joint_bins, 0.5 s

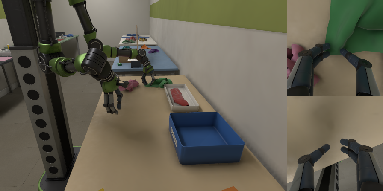R joints 43 -12 117 44 -108 80, 359 -368 153, 14 -3 -99, -39 -92 -2, 26, tips 0 -22 145, 12 21 146, -12 21 147. L joints 16 8 74 35 -58 118, 550 300 21, 0 -1 -100, 84 -54 1, 24, tips 0 21 146, 12 -20 147, -12 -20 146. Torso joints 733. Base. Camera 442 -1074 524, 5 91 -40, 100 -5 0

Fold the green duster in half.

128 128 128 128 128 128 53 128 128 128 128 128 128 128 128 128 128 129 123 129 131 126 50 128 128 128 128 128 128 128 128 128 128 128 128 128
